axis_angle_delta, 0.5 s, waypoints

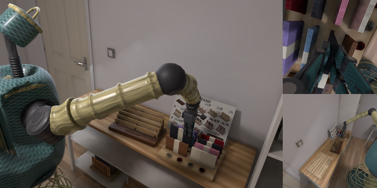R 801 -414 951, 0 0 -100, -97 -24 -1, 12. Base. Camera -136 -992 1744, 61 65 -45, 74 -67 3

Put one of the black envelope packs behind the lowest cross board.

position: -4.5 17.1 5.1; rotation: -0.19 0.14 0.97 2.2; gripper: 0.0
base: 0.0 0.0 0.0
